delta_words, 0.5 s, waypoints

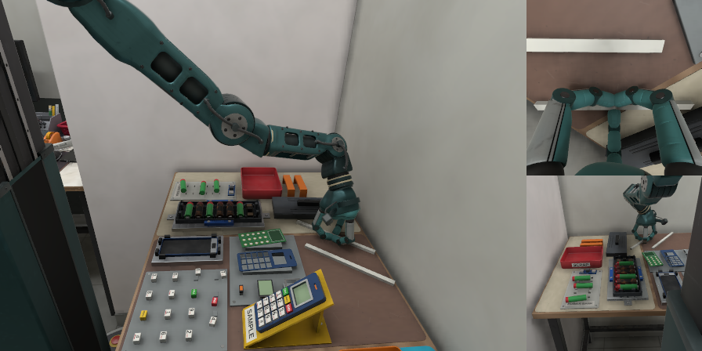R 210 510 628, -1 100 1, -48 -1 88, 5, tips 0 -7 136, 5 3 137, -17 10 135. Base. Camera 496, 3 46 89, 100 -5 0

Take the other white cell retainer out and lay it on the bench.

R right 0 tipaway 0 open 23t500484501i516510500m495503501 B500500500
